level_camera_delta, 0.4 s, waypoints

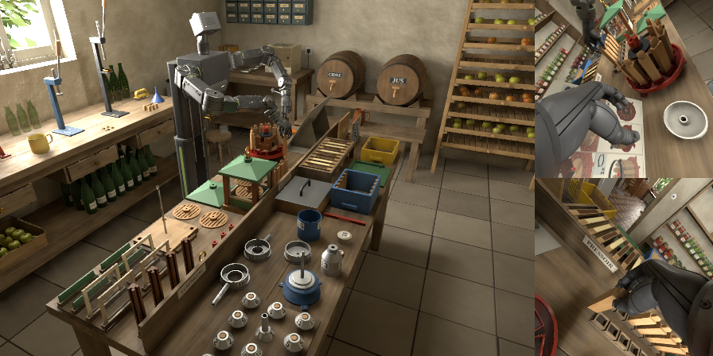R 83 726 1797, 0 100 0, 94 0 -33, 11, tips 13 26 105, 21 48 106, 6 50 105, -9 35 47, -18 35 43. L 91 728 2155, 0 100 0, -3 0 100, 47, tips 12 -9 105, 20 -68 105, 5 -69 106, -8 -34 56, -18 -33 50. Base. Camera 907, -1 47 88, 100 2 0

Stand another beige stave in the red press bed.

R486498608500487500489t503522492i497488495m499491496r501499501l501499501 L500500501499500501501t500500500i500500500r500500500l500500500 B500500500
